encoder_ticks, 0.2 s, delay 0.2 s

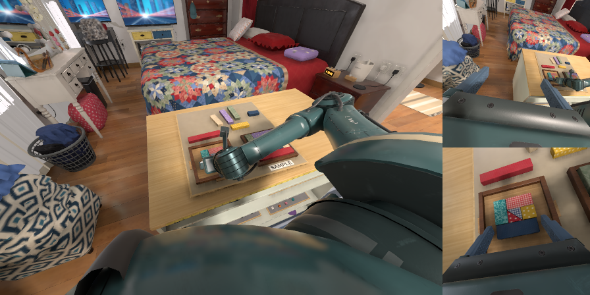R joints 74 52 -101 139 -156 92 104, 403 -194 840, 65 -14 -74, -21 -98 0, 99. L joints 32 77 62 142 -59 105 42, 222 295 1209, 85 -29 -45, -33 -94 -1, 110. Torso joints 329. Base. Head -30 46. Camera 99 -40 1258, 60 -35 -72, -50 -87 0
2889,2640,896,3629,278,3093,3232,99,2410,2922,2759,3668,1372,3243,2530,110,329,0,0,2048,1708,2570

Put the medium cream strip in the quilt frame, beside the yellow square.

2913,2654,920,3639,317,3092,3208,59,2410,2922,2759,3669,1372,3242,2530,110,329,0,0,2048,1709,2569
